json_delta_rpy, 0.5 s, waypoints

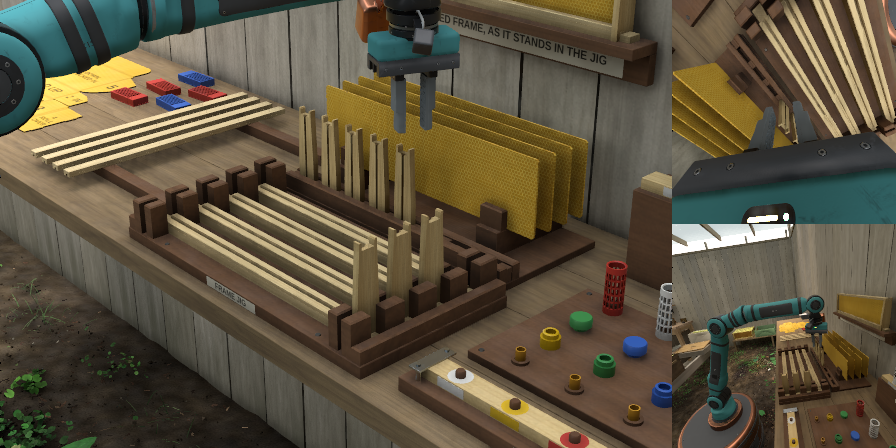R 729 -356 1034, 0 0 -100, -77 64 0, 26. Base. Camera -499 -1037 1550, 76 50 -43, 54 -84 -2

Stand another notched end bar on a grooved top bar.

{"arm": {"position": {"x": 58.6, "y": 47.2, "z": -42.9}, "rotation": {"roll": 0.2, "pitch": 0.1, "yaw": 22.6}}}
